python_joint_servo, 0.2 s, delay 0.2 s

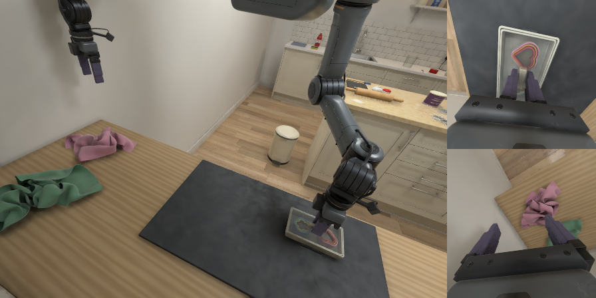R joints 73 64 -92 86 -73 -6 111, 465 -455 262, 0 0 -100, 0 100 0, 94. L joints -11 -1 43 90 -39 -79 -77, 275 456 52, 0 -1 -100, 96 28 0, 20. Torso joints 703. Base. Camera 760 420 570, -65 -47 -60, -65 75 12
right.servo_j([1.279, 1.124, -1.597, 1.504, -1.273, -0.105, 1.937])
right.gripper.move(0.094)
left.servo_j([-0.186, -0.015, 0.742, 1.570, -0.688, -1.384, -1.343])
left.gripper.move(0.020)
torso.move(0.703)
base.move(0.000, 0.000, 0.000)

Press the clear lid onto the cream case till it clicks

left.servo_j([-0.186, -0.015, 0.741, 1.569, -0.687, -1.384, -1.342])
left.gripper.move(0.036)
